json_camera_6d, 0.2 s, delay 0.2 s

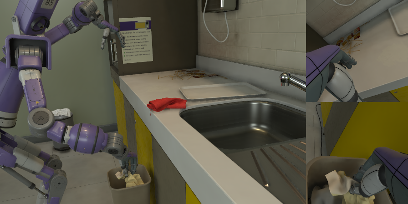R -116 325 1205, 6 96 28, 39 -28 88, 0, tips 15 38 126, 22 50 125, 2 47 126, -12 47 122. L -211 -295 1394, 6 96 27, -89 17 -42, 96, tips 15 12 123, 21 -106 124, 4 -106 125, -13 -107 122. Camera 1192, -6 -96 -27
{"right": {"position": [-0.116, 0.325, 1.205], "rotation": [-0.917, -0.057, 0.395, 0.395, -0.278, 0.876], "gripper": 0.000, "thumb": [0.015, 0.038, 0.126], "index": [0.022, 0.050, 0.125], "middle": [0.002, 0.047, 0.126], "ring": [-0.012, 0.047, 0.122]}, "left": {"position": [-0.211, -0.295, 1.394], "rotation": [0.452, 0.215, -0.866, -0.890, 0.173, -0.421], "gripper": 0.096, "thumb": [0.015, 0.012, 0.123], "index": [0.021, -0.106, 0.124], "middle": [0.004, -0.106, 0.125], "ring": [-0.013, -0.107, 0.122]}}

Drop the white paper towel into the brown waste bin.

{"right": {"position": [-0.114, 0.370, 1.217], "rotation": [-0.916, -0.053, 0.398, 0.396, -0.275, 0.876], "gripper": 0.001, "thumb": [0.019, 0.073, 0.109], "index": [0.018, 0.030, 0.116], "middle": [0.005, 0.037, 0.120], "ring": [-0.012, 0.047, 0.122]}, "left": {"position": [-0.211, -0.295, 1.394], "rotation": [0.452, 0.215, -0.866, -0.890, 0.172, -0.421], "gripper": 0.096, "thumb": [0.015, 0.012, 0.123], "index": [0.021, -0.106, 0.124], "middle": [0.004, -0.106, 0.125], "ring": [-0.013, -0.107, 0.122]}}
